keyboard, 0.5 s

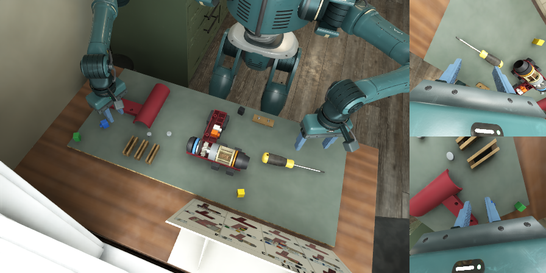R -264 750 548, 0 100 0, -62 0 -78, 32. L 327 683 407, -1 100 0, -100 -1 -9, 72. Base. Camera 839, 3 85 53, 100 -3 0

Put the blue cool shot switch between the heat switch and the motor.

R> a41 f17 w5 e14 j1
